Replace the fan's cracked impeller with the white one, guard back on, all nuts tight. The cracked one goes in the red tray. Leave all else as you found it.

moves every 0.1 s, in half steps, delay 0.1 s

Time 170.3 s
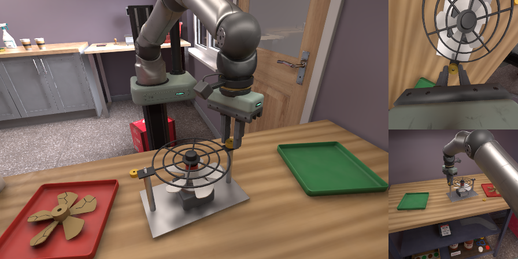C530 R519569355500600500439500579023e488488437

R500502500500616500500
R500502500500616500500
R500502500500618500500
R500504500500610500510
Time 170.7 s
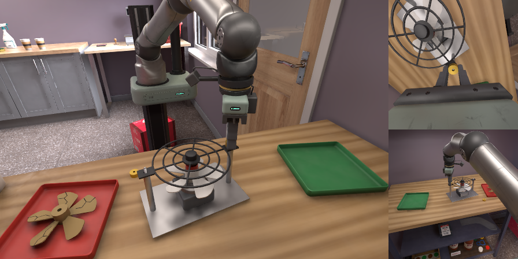C530 R519569355500600500524500597023e492490439

R500504500500568500500
hold
hold
R500498500500492500500
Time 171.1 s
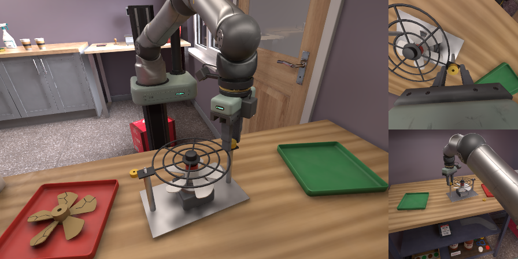C530 R519570355500600500561500579033e495491440

R500498500500450500500
R500498500500406500500
R500500500500386500500
R500500500500382500500
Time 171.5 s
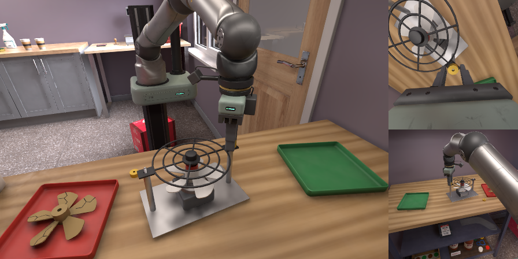C530 R519569355500600500517500598033e493490439

R500500500500384500500
R499500498500384500500
R500500500502382499500
R500500500502384499500
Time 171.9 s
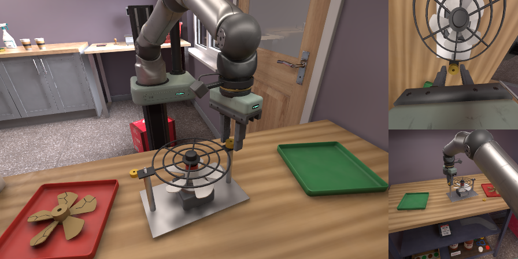C530 R519569355500600500434500575033e489489437

R500500500500384500500
R500500500500384500500
R500500500500384500500
R500500500500382500500
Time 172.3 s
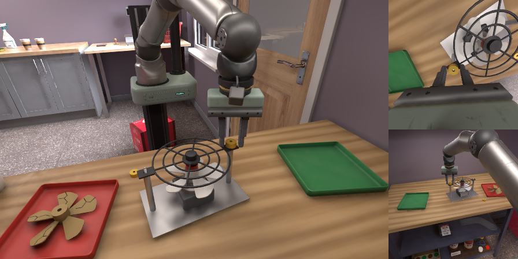C530 R519569355500600500400500495033e484488435

R500500500500384500500
R500500500500384500500
R500500500500384500500
R500500500500382500500
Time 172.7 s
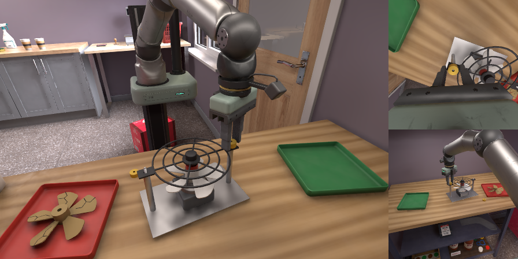C530 R519569355500600500441500419033e479488433

R498500501502382499500
R500500500500384500500
R500500500500384500500
R500500500500384500500
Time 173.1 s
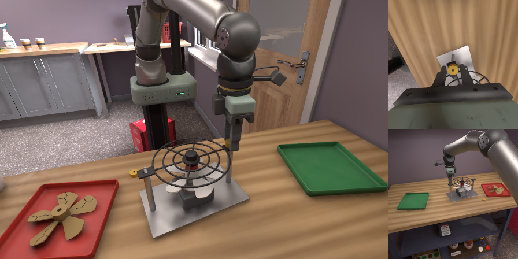C530 R519569355500600500537500407033e473489430

R500500500500384500500
R500500500500392500467
R500500500500432500500
hold
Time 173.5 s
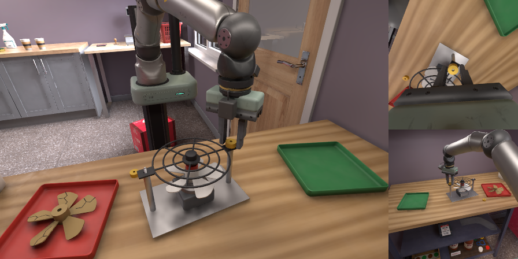C530 R519569355500600500589500454023e470490428

hold
hold
hold
R500500500500550500500
R500500500500600500500
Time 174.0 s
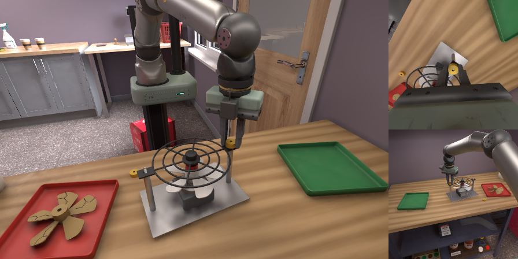C530 R519569355500600500588500453023e470490428

R500500500500614500500
R500500500500616500500
R500500500500616500500
R502500499500616500500
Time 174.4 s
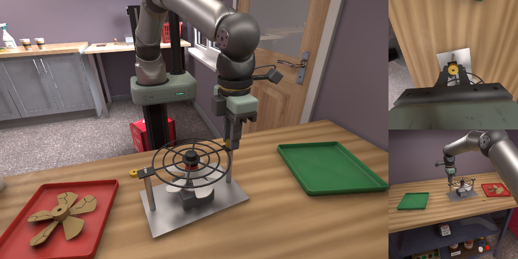C530 R519569355500600500520500402023e474489430

R502500499500618500500
R502500499500618500500
R502500499501616502500
R502500499501616502500
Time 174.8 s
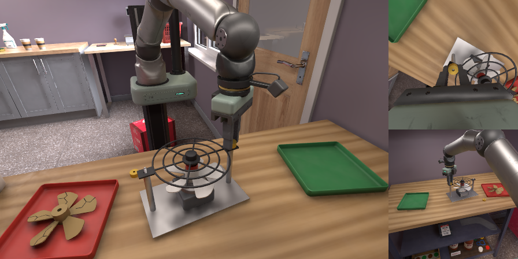C530 R519569355500600500436500423023e478488433

R502500499500616500500
R502500499500618500500
R500500500500618500500
R500500500498616501500
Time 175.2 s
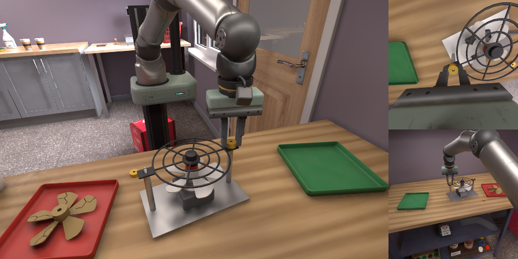C530 R519569355500600501400500503023e483488435

R500500500498616501500
R500500500500616500500
R500500500500618500500
R500500500500618500500
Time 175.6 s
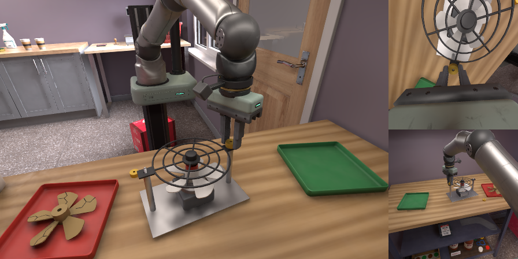C530 R519569355500600500439500579023e487488437

R500500500500616500500
R500500500501616502500
R500500500501618502500
R500500500500610500510
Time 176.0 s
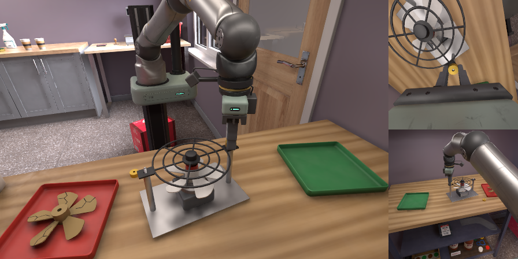C530 R519569355500600500524500597023e492490439

R500500500500566500500
R500500500500522500500
hold
hold
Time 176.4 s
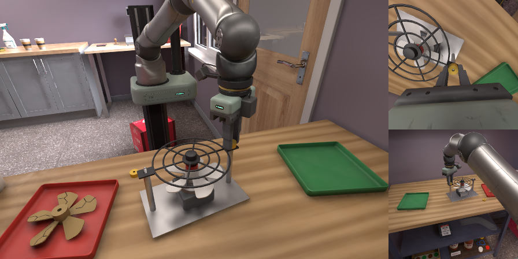C530 R519569355500600500561500579023e494491440

hold
R500500500500492500500
R500500500500450500500
R500500500500406500500
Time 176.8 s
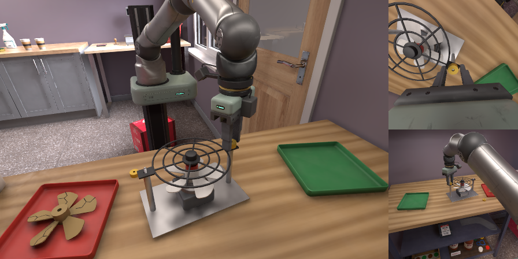C530 R519569355500600500548500588033e493490440

R500500500500386500500e487496494
R500500500500382500500
R500500500500382500500
R499498498500384500500
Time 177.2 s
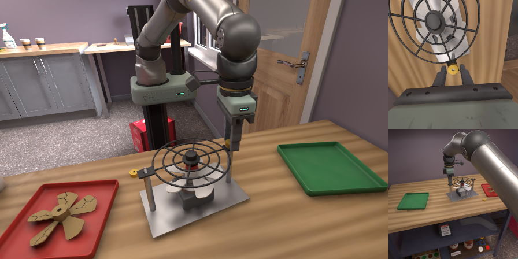C530 R519569355500600500472500596033e491489439

R500500500500384500500
R500500500500382500500
R500500500500384500500
R500500500500384500500
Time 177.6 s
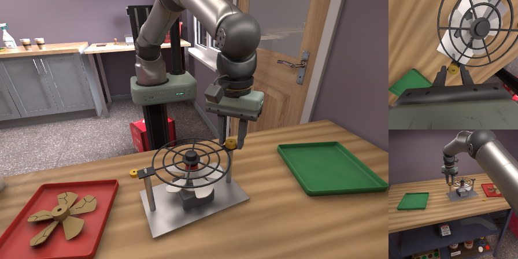C530 R519569355500600500408500539033e486488436

R498500501500382500500
R500500500500382500500
R500500500500384500500
R500500500500384500500
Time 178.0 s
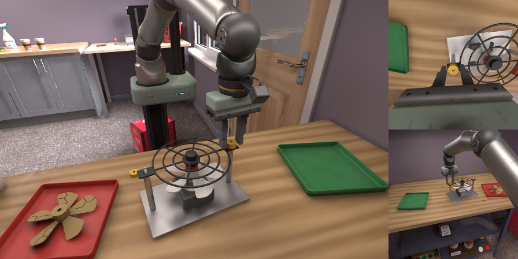C530 R519569355500600500412500452033e482488434

R500500500500384500500
R500500500500384500500
R500500500500384500500
R500500500500382500500
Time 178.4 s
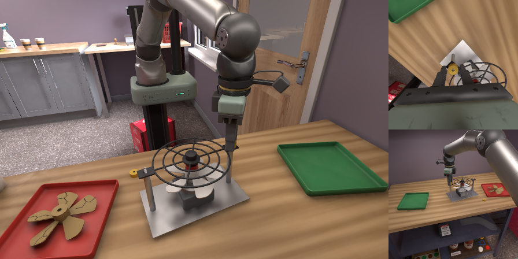C530 R519569355500600500482500402033e477488432

R500502500500382500500
R500502500500384500500
R500500500500384500500
R500500500500384500500
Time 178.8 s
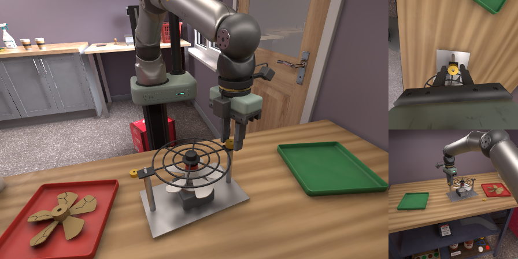C530 R519569355500600500566500425033e473489430

R500500500500382500500
R500500500500390500467
R500500500500434500500
R500500500500478500500
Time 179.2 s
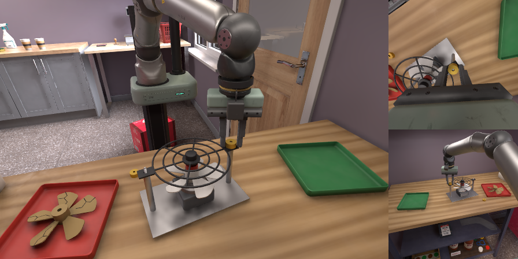C530 R519569355500600500600500497024e469491427

hold
hold
hold
R501500502500550500500
R501500502500600500500
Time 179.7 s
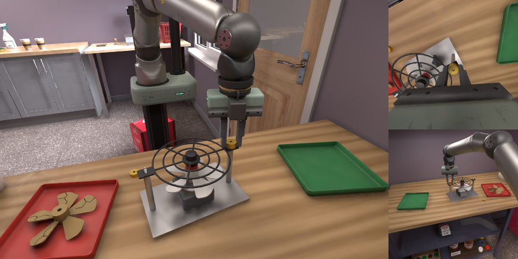C530 R519569355500600500600500496024e468491427

R501500502500616500500
R500500500500616500500
R500500500500616500500
R500500500500616500500
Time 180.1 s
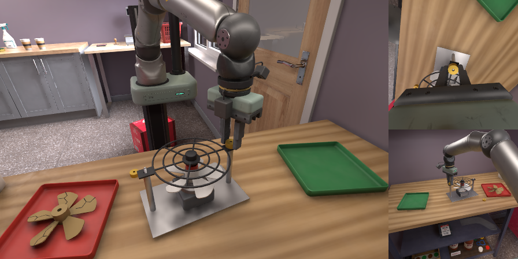C530 R519569355500600500561500420024e472489429

R503500501500618500500
R502500499500618500500
R502500499500616500500
R502500499500616500500
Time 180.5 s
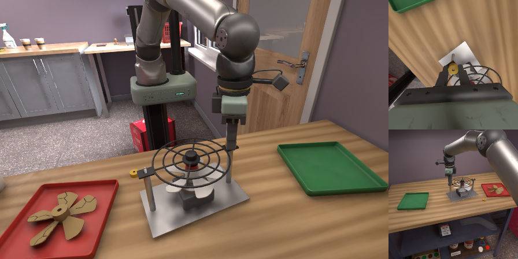C530 R519569355500600500475500403024e476488432

R502500499500616500500
R502500499500616500500
R502500499500618500500
R502500499500618500500
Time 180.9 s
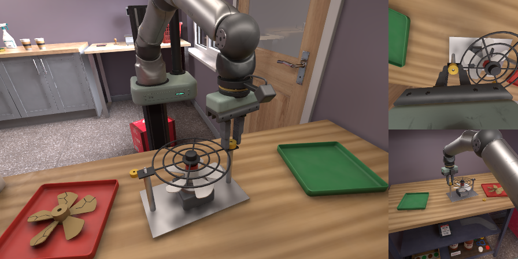C530 R519569355500600500409500459024e481488434

R502500499500616500500
R502500499500616500500
R500500500500618500500
R500500500501618502500
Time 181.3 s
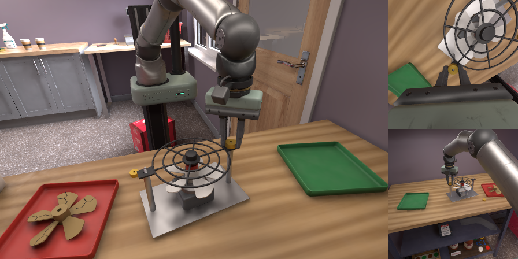C530 R519569355500600500411500545024e485488436

R500500500501616502500
R500500500500616500500
R500500500500616500500
R500500500500618500500
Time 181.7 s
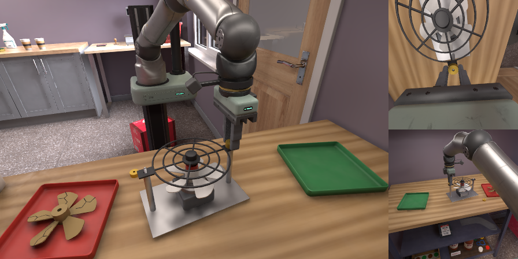C530 R519569355500600500480500598024e490489438

R500500500501618502500
R500500500501608502510
R500500500500568500509
hold
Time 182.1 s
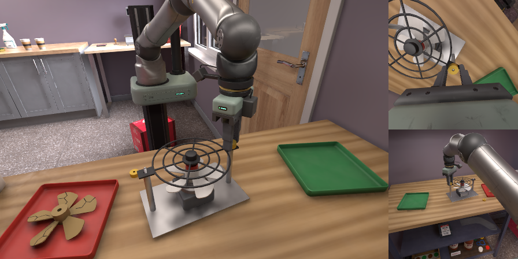C530 R519569355500600500558500582034e494491440

hold
R500500500500492500500
R500500500500450500500
R500500500500406500500
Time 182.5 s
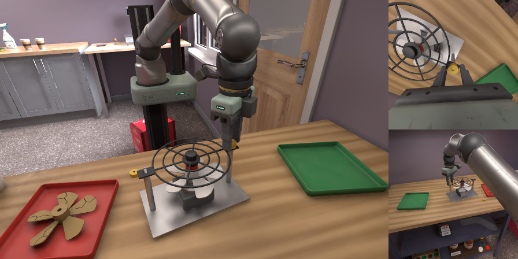C530 R519569355500600500555500583033e494491440

R500500500500386500500
R500500500500382500500
R500500500500382500500
R500500500500384500500
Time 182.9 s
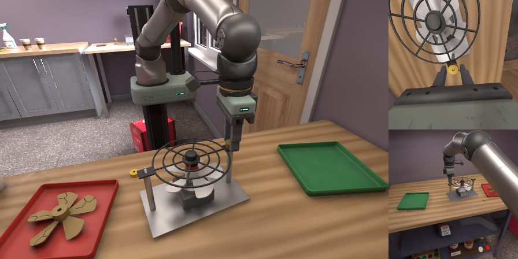C530 R519569355500600500472500596033e490489438

R500500500500384500500
R500500500500384500500
R498500501500384500500
R500500500502384499500
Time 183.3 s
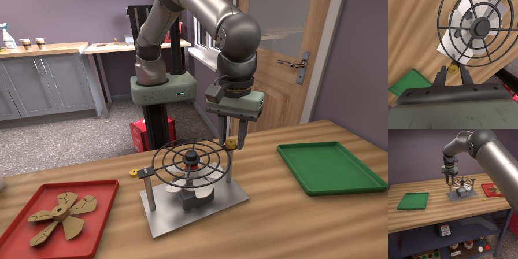C530 R519569355500600500408500539033e486488436

R500500500502382499500
R500502500500382500500
R500500500500382500500
R500500500500384500500
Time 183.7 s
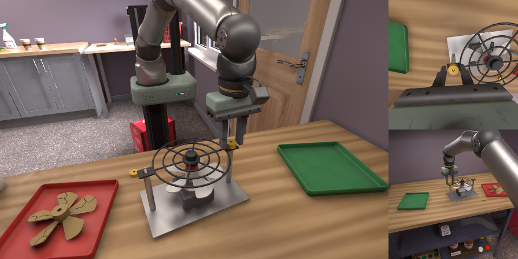C530 R519570355500600500412500452033e481488434

R500500500500384500500
R500500500500384500500
R500500500500384500500
R500500500500382500500
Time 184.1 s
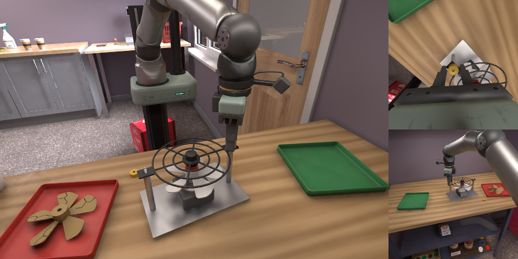C530 R519569355500600500482500402033e477488432

R500500500500382500500
R498502501500384500500
R500500500500384500500
R500498500500382500500
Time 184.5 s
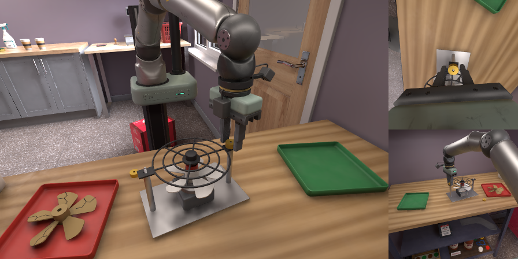C530 R519570355500600500566500425033e472489429

R499500498502384499500
R500502500502392499467
R500502500499432498500
hold
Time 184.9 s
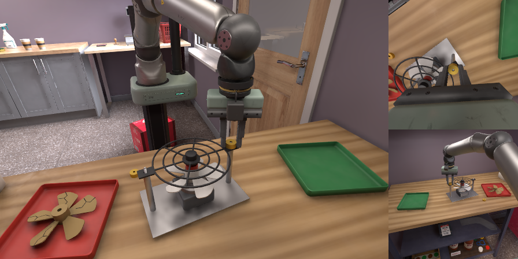C530 R519570355500600501600500497025e468491427

R500500500500498500500
hold
R500500500500500500500
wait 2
R500500500500544500500
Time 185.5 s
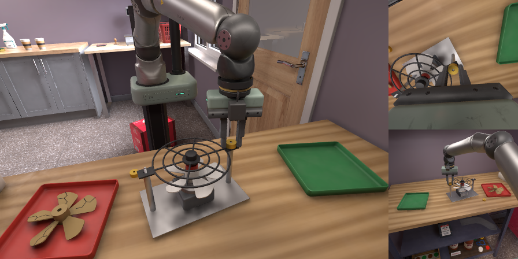C530 R519570355500600500600500501024e468491427

R500500500500590500500
R501500502500604500500
R501500502500604500500
R501500502500606500500
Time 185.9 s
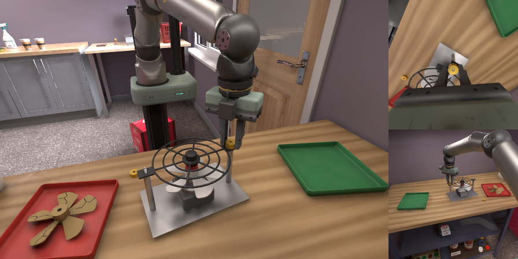C530 R519570355500600500581500442024e470490428

R500500500500600500500
R500500500500574500500
R502500499500548500500
R502500499500538500500
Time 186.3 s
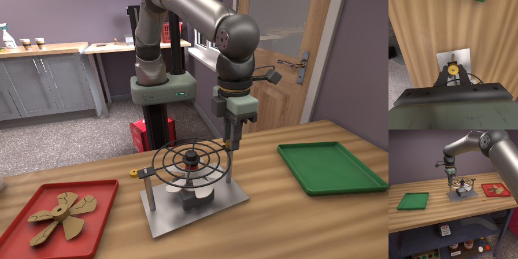C530 R519570355500600500530500404024e473489430

R502500499500536500500
R502500499500534500500
R502500499500538500500
R502500499500564500500
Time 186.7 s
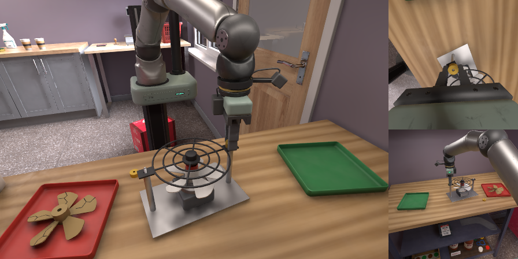C530 R519570355500600500502500400024e475488431

R502500499500586500500
R502500499500572500500
R502500499500548500500
R502500499500538500500
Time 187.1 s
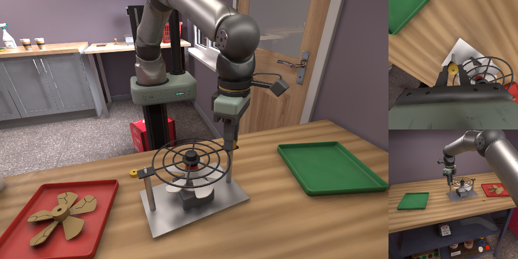C530 R519570355500600500451500413024e477488432

R502500499500536500500
R502500499500534500500
R502500499500538500500
R502500499500564500500
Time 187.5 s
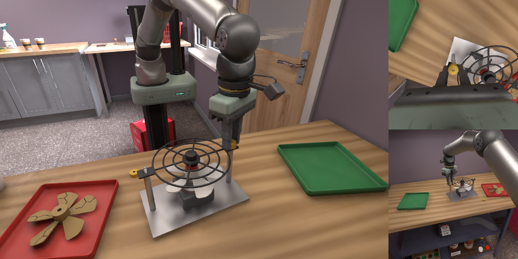C530 R519570355500600500429500430024e479488433

R502500499500586500500
R502500499500572500500
R502500499500548500500
R502500499500536500500
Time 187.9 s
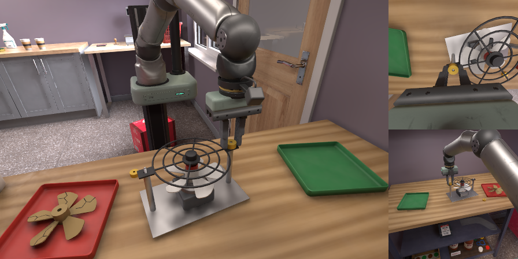C530 R519570355500600500403500475024e482488434

R502500499500534500500
R502500499500534500500
R502500499500534500500
R502500499500528500500
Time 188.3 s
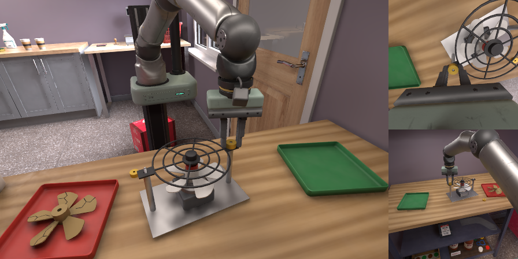C530 R519570355500600500400500502024e483488435

R502500499500520500500
R502500499500516500500
R502500499500516500500
R502500499500516500500
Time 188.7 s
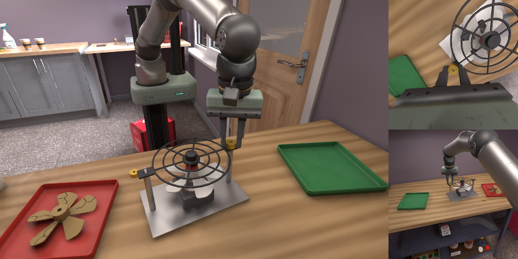C530 R519570355500600500402500518024e484488435

R502500499500518500500
R502500499500530500500
R502500499500544500500
R502500499500550500500
